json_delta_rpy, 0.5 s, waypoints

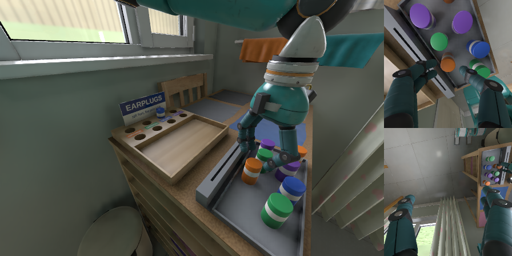R 428 -270 465, 0 0 -100, 0 100 0, 126, tips 0 -75 146, 12 74 147, -12 74 147. L 414 112 89, 0 0 -100, -45 -89 0, 43, tips 0 31 146, 12 -29 146, -12 -29 147. Base. Head 46 31. Camera 171 64 278, 59 61 -52, 72 -70 0

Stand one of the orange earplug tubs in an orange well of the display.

{"right": {"position": {"x": 0.4, "y": 0.3, "z": -0.2}}, "left": {"position": {"x": -2.1, "y": -2.7, "z": -33.4}, "thumb": {"thumb_x": 0.0, "thumb_y": 0.1, "thumb_z": 0.0}, "index": {"index_x": 0.0, "index_y": -0.7, "index_z": -0.1}, "middle": {"middle_x": 0.0, "middle_y": -0.5, "middle_z": -0.1}}, "base": {"forward": 0.0, "left": 0.1, "turn_left": 0.0}}
